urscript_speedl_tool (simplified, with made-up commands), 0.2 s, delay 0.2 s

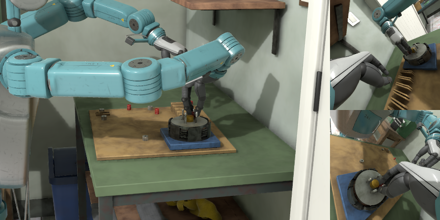R 89 465 1515, -1 100 0, -67 -1 74, 6, tips 14 36 124, 24 56 125, 6 58 125. L 50 404 1672, 23 97 -13, -83 26 49, 1, tips 16 -35 124, 16 -59 125, 7 -43 74. Base. Camera 561, 0 29 96, 100 -1 0

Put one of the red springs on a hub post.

right: speedl(in_tool([0.000, 0.000, 0.000, 0.00, 0.00, 0.00]), a=5)
right: rq_move(255)
right: set_thumb([0.000, 0.000, 0.000])
right: set_index([0.000, 0.000, 0.000])
right: set_middle([0.000, 0.000, 0.000])
left: speedl(in_tool([0.000, 0.000, 0.000, 0.00, 0.00, 0.00]), a=5)
left: rq_move(251)
left: set_thumb([0.000, 0.000, 0.000])
left: set_index([0.000, 0.000, 0.000])
left: set_middle([0.000, 0.000, 0.000])
set_base([0.000, 0.000, 0.00])
